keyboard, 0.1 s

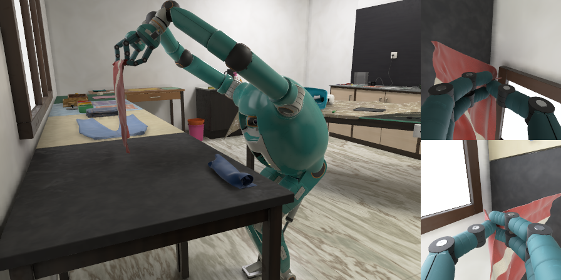R -387 -20 1362, -65 71 -27, 65 70 28, 0, tips 0 -2 141, 12 6 145, -12 6 145. L -287 -19 1130, -65 71 -27, -65 -70 -29, 0, tips 0 3 141, 12 -6 144, -12 -9 144. Base. Camera 1188, -1 24 97, 100 2 0

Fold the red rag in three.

R> d1 s1 L> r1 w3
